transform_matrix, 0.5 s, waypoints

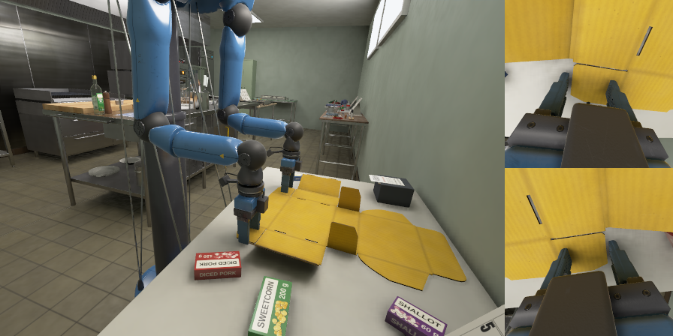R 352 -207 14, 0 6 -100, -1 -100 -6, 61. L 356 156 14, 0 -6 -100, -1 -100 6, 61. Base. Camera 577 -750 400, -37 87 -32, 91 40 5
right matrix: 1.000 -0.008 0.003 0.352 -0.008 -0.998 0.060 -0.207 0.003 -0.060 -0.998 0.014; gripper: 0.061
left matrix: 1.000 -0.010 0.000 0.356 -0.010 -0.998 -0.061 0.156 0.001 0.061 -0.998 0.014; gripper: 0.061
base: 0.000 0.000 0.000

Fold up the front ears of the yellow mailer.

right matrix: 1.000 -0.008 0.003 0.352 -0.009 -0.998 0.069 -0.196 0.003 -0.069 -0.998 0.033; gripper: 0.060
left matrix: 1.000 -0.011 0.000 0.356 -0.011 -0.997 -0.070 0.145 0.001 0.070 -0.998 0.033; gripper: 0.060
